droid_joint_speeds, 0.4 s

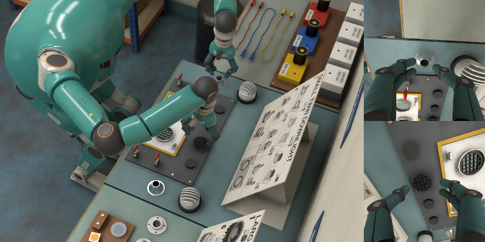R joints 119 60 -64 91 -84 102 70, 566 -156 53, -3 0 -100, -98 21 3, 61, tips 0 -40 146, 12 39 147, -12 39 147. L joints 144 64 -99 104 -69 80 66, 518 126 49, 0 0 -100, 100 1 0, 33, tips 0 25 145, 12 -25 147, -12 -24 147. Torso joints 266. Base. Camera 878 -997 1347, -24 54 -81, 90 43 2

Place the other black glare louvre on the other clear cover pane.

[0.00, -0.03, -0.01, -0.05, -0.02, 0.00, -0.07, 0.51, 0.000, 0.000, 0.000, 0.000, 0.000, 0.000, 0.000, 0.000, 0.000, 0.00, 0.00, 0.00, 0.00, 0.00, 0.00, 0.00, 0.74, 0.000, 0.000, 0.000, 0.000, 0.000, 0.000, 0.000, 0.000, 0.000, 0.000, 0.000, 0.000, 0.000]
